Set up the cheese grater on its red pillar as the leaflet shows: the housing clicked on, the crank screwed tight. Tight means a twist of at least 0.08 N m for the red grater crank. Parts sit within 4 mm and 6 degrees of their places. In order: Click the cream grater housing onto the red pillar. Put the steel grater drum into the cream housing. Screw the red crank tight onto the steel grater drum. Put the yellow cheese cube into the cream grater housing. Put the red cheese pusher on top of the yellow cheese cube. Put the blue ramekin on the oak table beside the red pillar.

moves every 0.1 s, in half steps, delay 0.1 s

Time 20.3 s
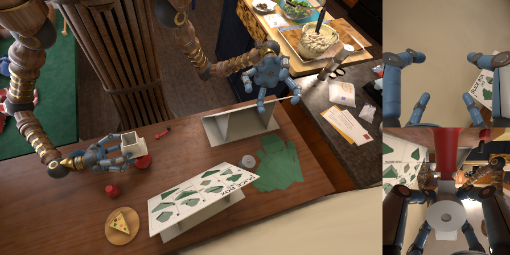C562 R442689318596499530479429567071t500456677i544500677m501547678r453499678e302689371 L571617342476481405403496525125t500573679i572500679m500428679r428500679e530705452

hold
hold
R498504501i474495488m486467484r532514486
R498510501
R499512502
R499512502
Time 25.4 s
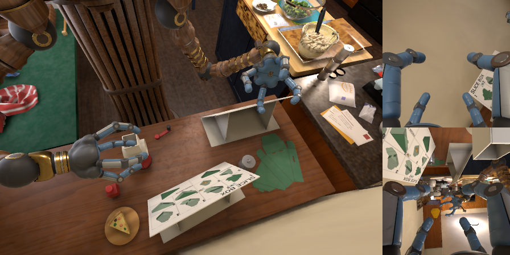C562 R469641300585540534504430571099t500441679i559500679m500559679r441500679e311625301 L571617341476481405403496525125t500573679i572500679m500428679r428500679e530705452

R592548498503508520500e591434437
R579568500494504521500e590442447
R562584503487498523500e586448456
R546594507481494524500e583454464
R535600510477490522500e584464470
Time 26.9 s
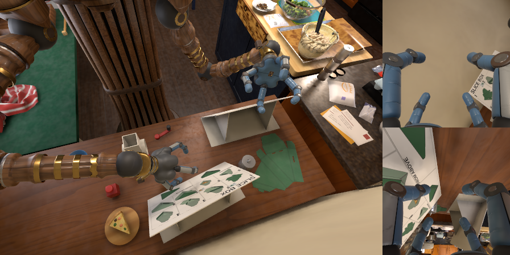C562 R499693303555581522518462591099t500441679i559500679m500559679r441500679e362603282 L571617342476481405403496525125t500573679i572500679m500428679r428500679e530705452

B499508500
B496520500
B493533500
B491543501
B490549501
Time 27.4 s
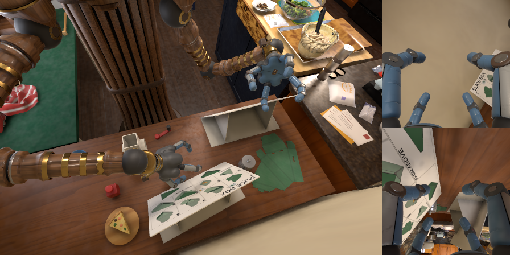C562 R508693308555580523518462591099t500441679i559500679m500559679r441500679e374603288 L579617346476481405403496525125t500573679i572500679m500428679r428500679e542705459

B490549500
B491545500
B493536501
B496524500
B498511500
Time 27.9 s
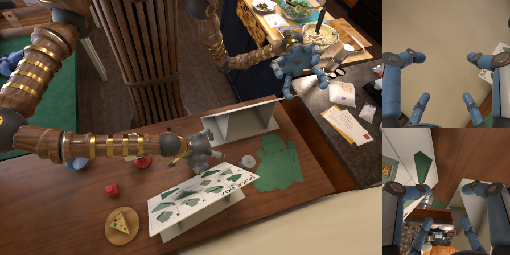C562 R530693320554581522518462591099t500441679i559500679m500559679r441500679e391603297 L602617358476481405403496525125t500573679i572500679m500428679r428500679e559705469

hold
hold
hold
hold
hold
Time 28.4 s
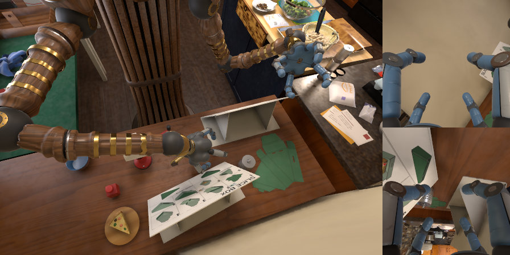C562 R531693320555580523518462591099t500441679i559500679m500559679r441500679e394603299 L602617359476481405403496525125t500573679i572500679m500428679r428500679e562705470

hold
hold
hold
hold
R522488502497500503500t500502500i498500500m500498500r502500500
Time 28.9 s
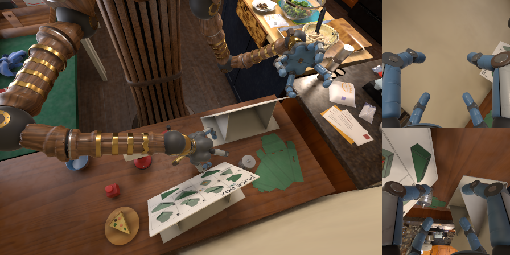C562 R531693321555581523518462591099t500441679i559500679m500559679r441500679e394603299 L603617359476481405403496525125t500573679i572500679m500428679r428500679e562705470

R549478502494502507500i496500499m500496499r504500499
R574470503491502510500t500507499i489500498m500489498r511500498e596456501
R589464503490504514500t500501500i497500500m500498500r503500500e619452508
R597458504489504516500i502500501m500502501r498500501e625454516
R597458504488504513500e624460524
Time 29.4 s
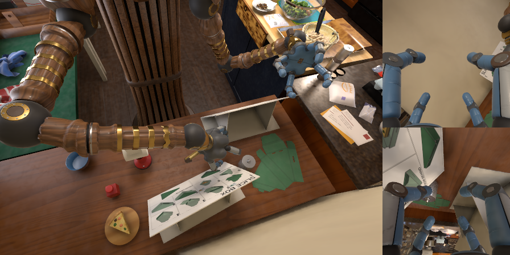C562 R549687321548586516523470592089t500445678i553500678m500553678r447500678e420592300 L603617359476481405403496525125t500573679i572500679m500428679r428500679e562705470

R596460501487502515500e626464533
R596466499487502517500i502500500e630480540
R590484493485500523500e633518545
R579504488485496531500e634550554
R553528482487494536500e632560562
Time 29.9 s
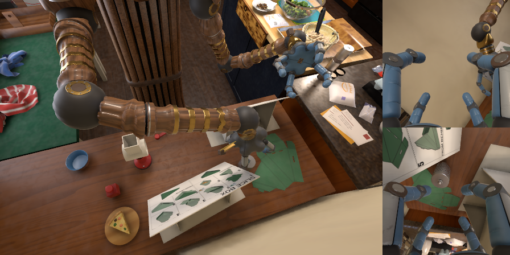C562 R573679320533594507528483595094t500443679i557500679m500557679r443500679e447589309 L603617359476481405403496525125t500573679i572500679m500428679r428500679e562705470

R523552480489492538500e614550567
R500558479492490533500e590538562
R489548482495492526500e565534548 Le504500499
R489530488495496515500
R492512498496498505500
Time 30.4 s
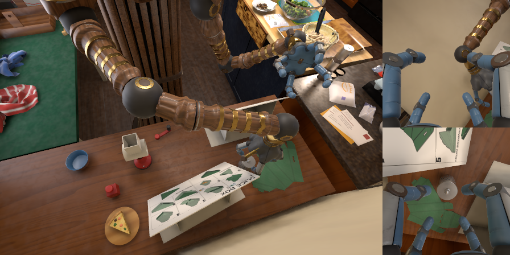C562 R579692314501600502522498597094t500443679i557500679m500557679r443500679e475602325 L603617359476481405403496525125t500573679i572500679m500428679r428500679e562705470

hold
hold
R496502501
R496522501
R495546503
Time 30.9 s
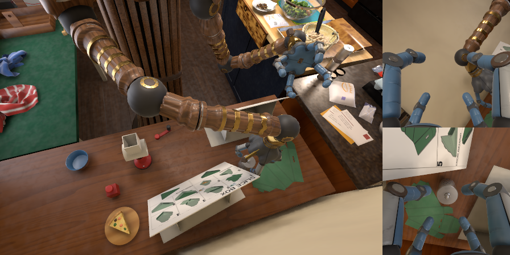C562 R578694314500600500522500598094t500443679i557500679m500557679r443500679e476603325 L603617359476481405403496525125t500573679i572500679m500428679r428500679e562705470

R496560505
R497562503e513536514
R496556501 Le502498501
R495544503
R495526503
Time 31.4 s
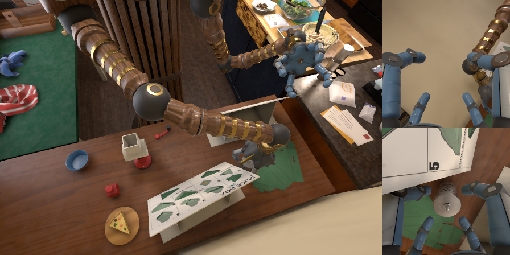C562 R578710314500600500522500598094t500443679i557500679m500557679r443500679e477613327 L603617359476481405403496525125t500573679i572500679m500428679r428500679e561705470

hold
hold
Rt500502500i497500500m500497500r503500500
Rt500508500i491500500m500491500r509500500
Rt500511500i487500500m500488500r512500500
Rt500511500i487500500m500488500r513500500
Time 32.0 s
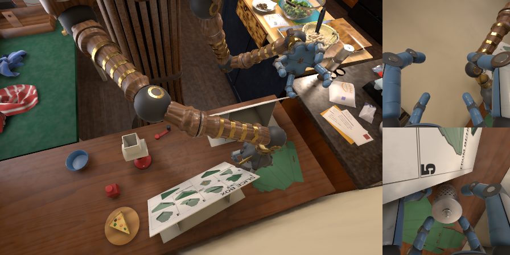C562 R578712314500600500522500598084t500448679i552500679m500552679r448500679e477613327 L603617359476481405403496525125t500573679i572500679m500428679r428500679e562705470

R498498501t500511501i487500500m500488500r513500500
Rt500511501i487500500m500487500r513500500
Rt500511500i494500500m500497500r506500500
Rt500503499i495501498m500496498r505500498
Rt500506496i488501495m500488495r512500495
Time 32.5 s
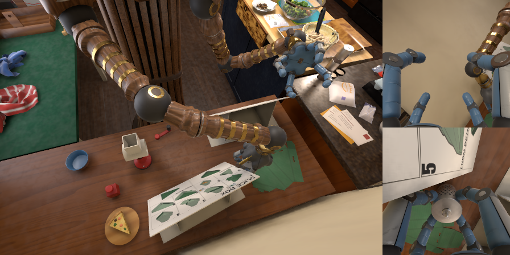C562 R578711314500600500522500598061t500461681i541500681m500542680r460500681e477613327 L603617359476481405403496525125t500573679i572500679m500428679r428500679e562705470

Rt500510495i481500492m500480492r519500492
R498496501t500512494i479500491m500479491r520500491
R498490501m500480492
R498480501t500512495
R498464501i480500492r519501492
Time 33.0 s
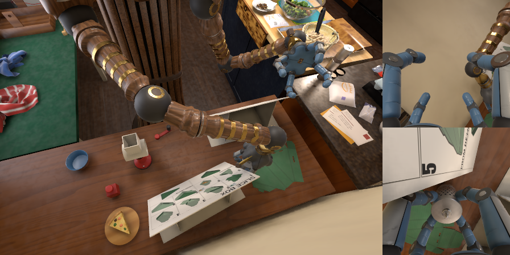C562 R578711314500600500522500598059t500461679i540500679m500540679r461499679e477612327 L603617359476481405403496525125t500573679i572500679m500428679r428500679e562705470

R498452501e502472501
R498450501
R498456501
R495474503
hold
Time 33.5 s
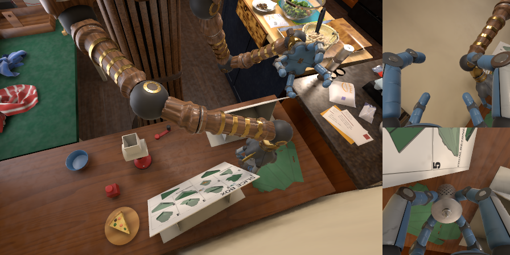C562 R578700314500600500522500598059t500461679i540500679m500540679r461500679e476606325 L603617359476481405403496525125t500573679i572500679m500428679r428500679e561705470

hold
hold
R508472500504504495500
R520444497508508488500
R528420496511512483500e492480493
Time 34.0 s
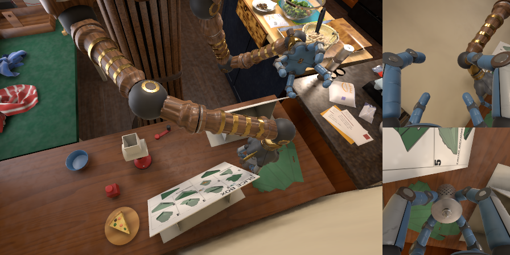C562 R580694314504600503525496597059t500461679i540500679m500540679r461500679e475604324 L603617359476481405403496525125t500573679i572500679m500428679r428500679e561705470

R535406496516516480500e491474495
R533398493518518476500e483470489
R528396491518518474500e472474481
R517394486521520473500e458478473
R503392482521520473500
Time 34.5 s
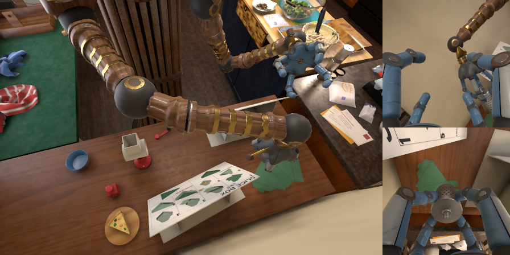C562 R590667312528595516537474589059t500461679i540500679m500540679r461500679e467595319 L603617359476481405403496525125t500573679i572500679m500428679r428500679e562705470

R483396474521522473500
R467400470523524471500e412492451
R450406464523526471500e398492449
R436414462521524473500e389498453
R426424460520524475500e383506459
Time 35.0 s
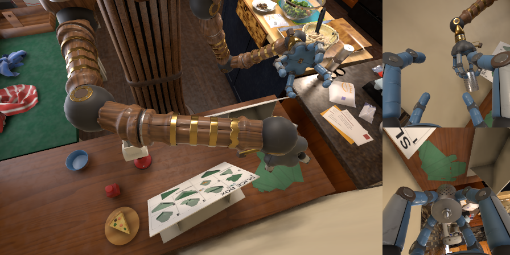C562 R582640303555580523546448572059t500461679i540500679m500540679r461500679e440591305 L603617359476481405403496525125t500573679i572500679m500428679r428500679e561705470

R420430460521522477500e384508468
R418432459521522479500
R418434459519522478500
R416440461519522477500e387528488
R412446459521520477500e389532494
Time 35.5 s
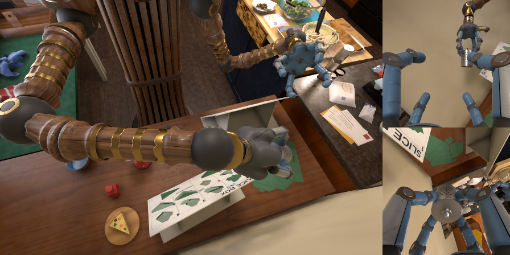C562 R561622291575563521547427550059t500461679i540500679m500540679r461500679e407594299 L603617359476481405403496525125t500573679i572500679m500428679r428500679e562705470

R406456460522518475500e392552499
R401468460522514473500e392572506
R397486461522510473500e398588514
R394500465524508474500e406606522
R394516469524504476500e420624531
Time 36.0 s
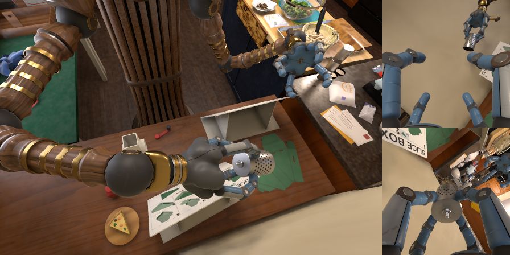C562 R535614280590539521533409527059t500461679i540500679m500540679r461500679e376612302 L603617359476481405403496525125t500573679i572500679m500428679r428500679e562705470

R396530471522500475500e434632539
R399542474520496475500e447632547
R403550476519494477500e462626551
R407554477519494477500e474618553
R410552480518494476500e482606553
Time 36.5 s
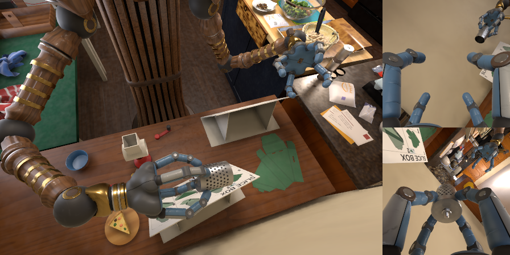C562 R510623273595516526514401510059t500461679i540500679m500540679r461500679e363639312 L603617359476481405403496525125t500573679i572500679m500428679r428500679e562705470

R423544484516494482500e491582545
R441534489512496487500e499556533
R470520497507496492500e504530516
R491508502
hold
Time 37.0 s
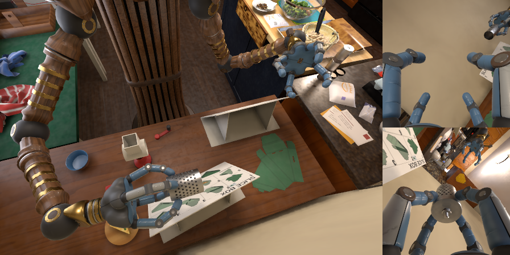C562 R494632269595500530500400500059t500461679i540500679m500540679r461500679e359659323 L603617359476481405403496525125t500573679i572500679m500428679r428500679e562705470

hold
hold
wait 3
R501498502
hold
hold
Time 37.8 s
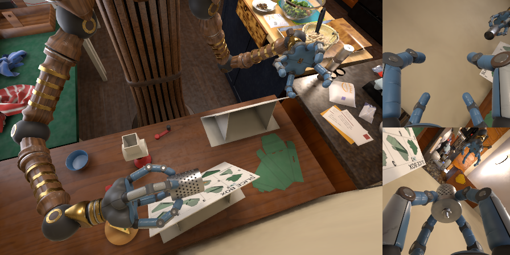C562 R495632270595500530500400500059t500461679i540500679m500540679r461500679e359658323 L603617359476481405403496525125t500573679i572500679m500428679r428500679e562705470

hold
B497499500
B490494500
B480488500
B469481500
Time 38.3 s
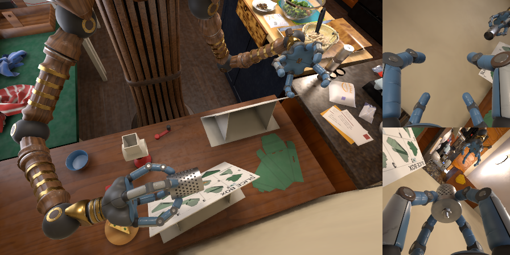C562 R493632272595500530500400500059t500461679i540500679m500540679r461500679e355658326 L600618362476481405403496525125t500573679i572500679m500428679r428500679e558705474

R488494507i480501491m501481492r519501492 B459476500
B453472500
B449469499
B446468499
B446468500
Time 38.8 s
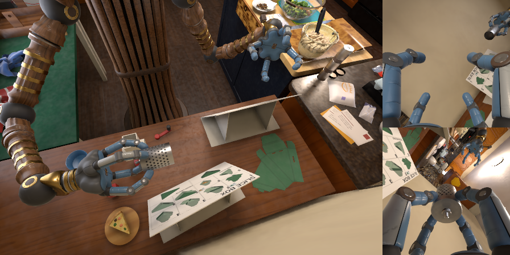C562 R471631291595500530500400500059t500461679i540500679m500540679r461500679e338658341 L579617380476481405403496525125t500573679i572500679m500428679r428500679e541705489

B449469500
B453472499
B459476499
B468481500
B478487500
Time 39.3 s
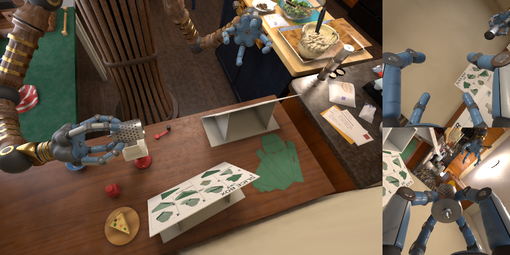C562 R446631312595500530500400500059t500461679i540500679m500540679r461500679e312658365 L555617401476481405403496525125t500573679i572500679m500428679r428500679e515705512

B489493500
hold
hold
hold
hold
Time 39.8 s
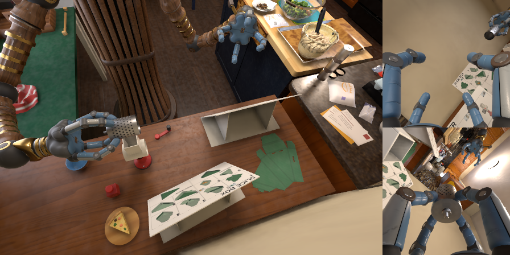C562 R445632313595500530500400500059t500461679i540500679m500540679r461500679e309658367 L554618402476481405403496525125t500573679i572500679m500428679r428500679e512705514

hold
hold
hold
hold
hold
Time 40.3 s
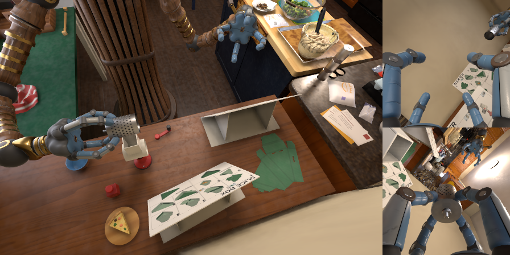C562 R445632313595500530500400500059t500461679i540500679m500540679r461500679e309658367 L553617403476481405403496525125t500573679i572500679m500428679r428500679e512705514

R501500504
R518508509
R539518516501502498500
R560530524e532522499
R569536526501502498500e538524499
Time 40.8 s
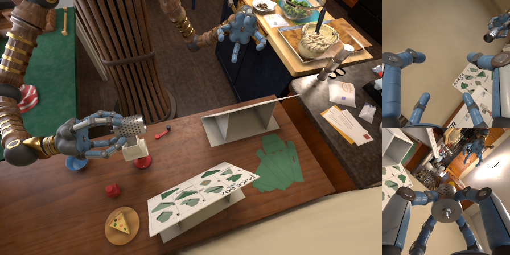C562 R453636316596499529499400499059t500461679i540500679m500540679r461500679e313662367 L553617403476481405403496525125t500573679i572500679m500428679r428500679e512705514

R562532524499502498500m500482493e535524500
R548524520499502498500e529518500
R524512511501502498500e516510501
hold
hold
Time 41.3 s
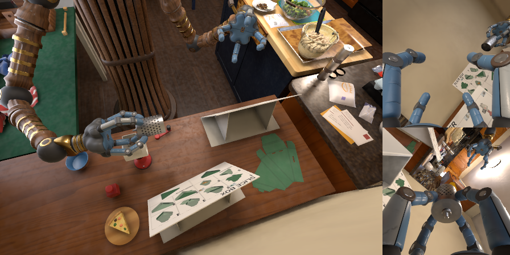C562 R464642320596498528498400499059t500461679i539500679m500540679r461500679e319666367 L553617403476481405403496525125t500573679i572500679m500428679r428500679e512705514

hold
hold
hold
R515498519 L481506488498502493500
R535498537 L460514474496504484500
R551498552e518506497 L443522460496506478500
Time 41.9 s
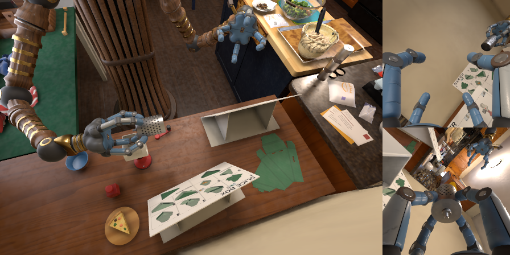C562 R466642322596498528498400500059t500461679i539500679m500540679r461500679e320667367 L550618401474481405404500526125t500573679i572500679m500428679r428500679e511706512

R558498559e518502495 L435526452496508472500e479514465
R553498555e520504495 L426528447494508469500
R540498543e518504497 L424528447494508469500
R519498522 L424528447494510469500
L424528447494510469500
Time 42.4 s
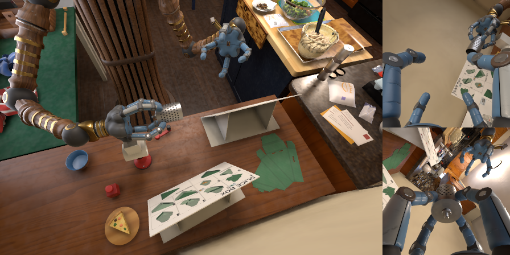C562 R480642335596498528498400500059t500461679i539500679m500540679r461500679e324667366 L532626387463485408409527532125t500573679i572500679m500428679r428500679e504710503

R497498503 L424530447494508471500
L424530447494508469500e495504476
L426528447496508470500e505500476
L426528447496508470500e512498481
L425528449494508469500e518496482
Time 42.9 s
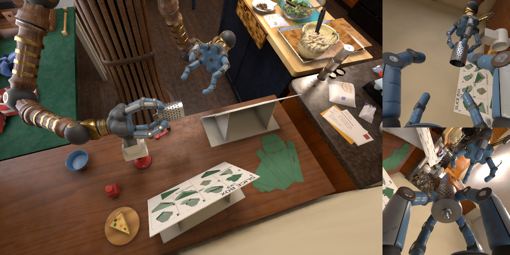C562 R480642335596498528498400499059t500461679i539500679m500540679r461500679e324667366 L511635371452492413424554537125t500573679i572500679m500428679r428500679e503711496

L429528450496508472500e522492483
L441524460497506476500e523492484
L456516471497506482500e522492488
L475508484499504489500
L492502498
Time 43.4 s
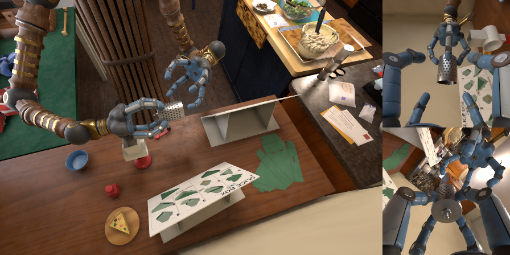C562 R480642335596498528498400499059t500461679i539500679m500540679r461500679e324667366 L496641360446499416440570538125t500573679i572500679m500428679r428500679e506710493

L499500504500498500500
hold
L499498502
hold
hold
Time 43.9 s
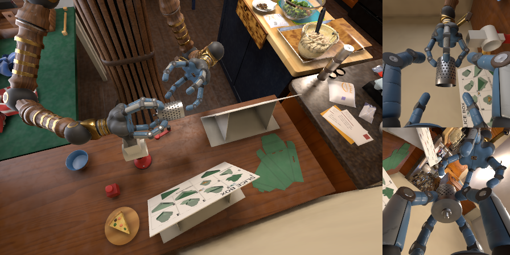C562 R480642335596498528498400499059t500461679i539500679m500540679r461500679e324667366 L495642359446500416441571538125t500573679i572500679m500428679r428500679e506710493

L489496488
L477496470e543484494
L472498461e562474495
L470498460e565470492
L471498464500500500500e556472487
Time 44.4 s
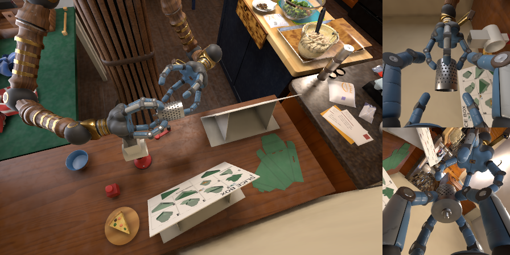C562 R480642335596498528498400499059t500461679i539500679m500540679r461500679e324667366 L490641352446500416441571539125t500573679i572500679m500428679r428500679e518705492

L477500470e536480483
L488498484e514492487
L495498496498500499500
L497498503
Lt500497500i497500500m500503500r503500500
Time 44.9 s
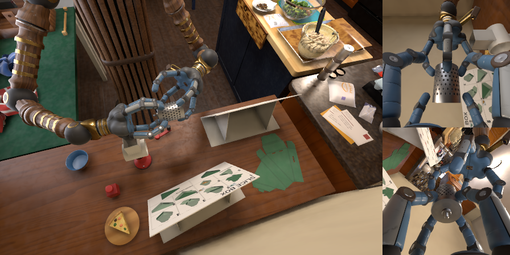C562 R480642335596498528498400499059t500461679i539500679m500540679r461500679e324667366 L487641346445500416441571539125t500573679i572500679m500428679r428500679e523703490

Lt500492500i491500500m500509500r509500500
Lt500488500i488500500m500512500r512500500
Lt500488500i488500500m500512500r512500500
Lt500489500i489500500m500511500r511500500
Lt500494499i491500499m500509499r509500499
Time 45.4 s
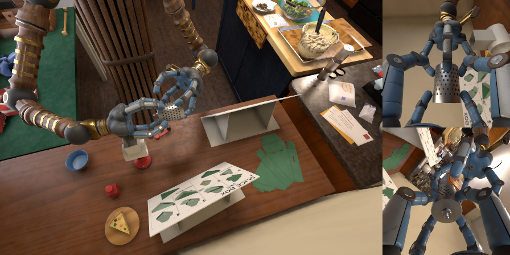C562 R480642335596498528498400499059t500461679i539500679m500540679r461500679e324667366 L487641347445500416441571539103t500561679i561500679m500439679r439500679e523703490

Lt500487496i480500495m500520495r521500495
Lt500480494i471500490m500531490r532499490
Lt500485495i478500492m499526491r527499491
Lt500509503i513500504m496498501r499496501
Lt500515505i522500508m495495502r496495502
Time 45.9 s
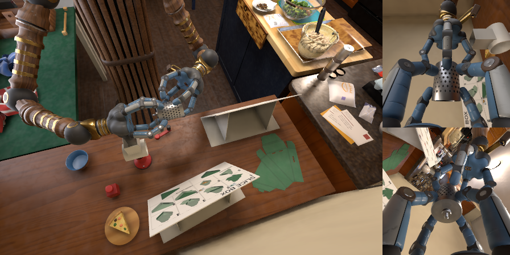C562 R479642336596498529498400500059t500461679i540500678m501540679r461500679e324667366 L487641346446500416441571538068t500539673i531500670m506451677r450506677e523703490

Rt500511496i481501493m499482493r520500492 Lm494494503r496494502
Lm495498501r500495500
Lm495500501r502495500
hold
Lm497502500r504496500
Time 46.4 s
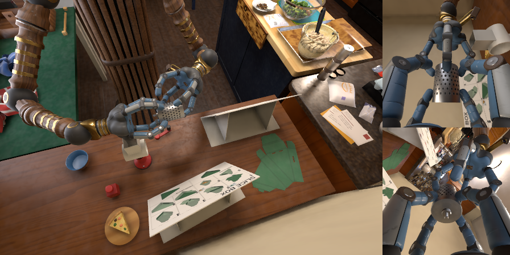C562 R480642335596498528498400499059t500461679i540500678m500540679r461500679e324667366 L487641347445500416441571539091t500554679i553500679m500443680r443500680e522703490

R499498504 Lm497503499r505497499
Rt500509497i485501495m500486495r515501494 Lm497504499r506497499
Rt500503499i495500498m500495498r505500498 Lm497505499r506497499
Rt500499500i501500500m500501500r499500500 Lm497505499r507497499
Rt500499500i501500500m500501500r499500500 Lm497506498
Rt500498500i502500500m500502500r499500500 Lr508497498
Rt500498500i502500500m500502500r498500500 Lm497507498
Rt500494500i506500500m500505500r494500500 Lr509497498
Rt500489500i511500500m500510500r489500500 Lm497507499
